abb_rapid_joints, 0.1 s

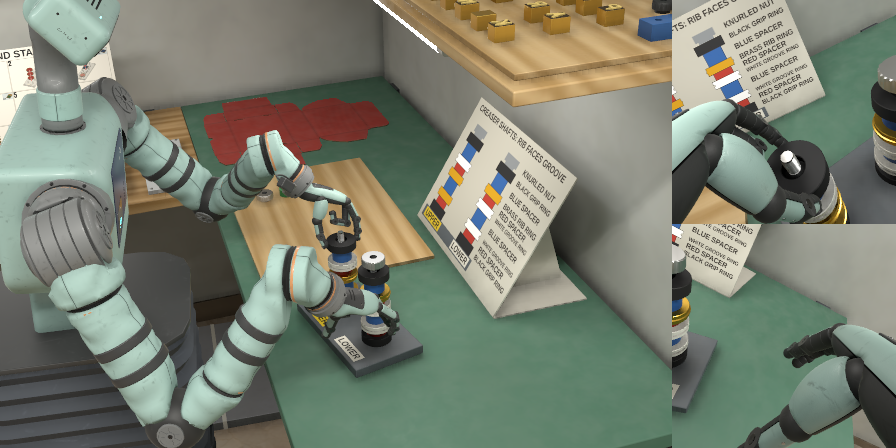R joints 21 13 11 129 77 -131 68, 440 -221 967, 0 35 -94, 100 0 0, 81, tips 13 -10 103, 18 89 104, 3 90 105. L joints 35 20 -30 125 56 -125 114, 454 58 966, 9 -36 -93, -97 -24 0, 33, tips 13 -9 104, 13 -71 106, 5 -38 53. Torso joints 272. Base. Camera 293 -1304 1765, 10 87 -49, 99 -15 -6
T_ROB_R: MoveAbsJ [20.6,12.9,11.1,128.9,77.4,-131.1,68.3], vmax, fine, tool0;
T_ROB_R: g_MoveTo 80.6;
T_ROB_R: Set_thumb [12.6,-10.3,103.3];
T_ROB_R: Set_index [17.8,89.0,104.3];
T_ROB_R: Set_middle [3.4,89.6,105.3];
T_ROB_L: MoveAbsJ [35.2,19.9,-30.3,125.1,55.8,-124.7,114.1], vmax, fine, tool0;
T_ROB_L: g_MoveTo 32.8;
T_ROB_L: Set_thumb [12.6,-9.1,104.3];
T_ROB_L: Set_index [13.0,-71.1,105.9];
T_ROB_L: Set_middle [5.2,-37.7,52.7];
Set_torso [271.7];
Set_base [0.0,0.0,0.0];

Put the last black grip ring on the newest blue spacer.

T_ROB_L: MoveAbsJ [35.3,19.8,-30.2,125.2,56.1,-125.1,114.3], vmax, fine, tool0;
T_ROB_L: g_MoveTo 35.3;
T_ROB_L: Set_thumb [12.6,-6.6,104.2];
T_ROB_L: Set_index [13.0,-72.7,105.9];
T_ROB_L: Set_middle [5.2,-37.3,53.0];
